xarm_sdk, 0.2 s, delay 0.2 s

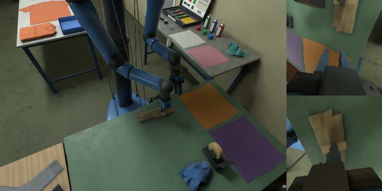R 467 78 192, 0 0 -100, 100 0 0, 0. L 425 221 251, 51 0 -86, -86 0 -51, 30. Base. Camera 896 -270 1007, -56 28 -78, 42 91 2
right.set_servo_cartesian([467.4, 78.1, 192.3, -179.8, 0.2, 90.2])
right.set_gripper_position(0)
left.set_servo_cartesian([424.7, 221.0, 251.5, -149.6, -0.1, -90.0])
left.set_gripper_position(267)
base.move(0.0, 0.0, 0.0)

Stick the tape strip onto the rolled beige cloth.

right.set_servo_cartesian([491.3, 78.3, 190.3, -179.8, 0.2, 90.2])
left.set_servo_cartesian([425.0, 221.1, 250.9, -149.7, -0.1, -90.0])
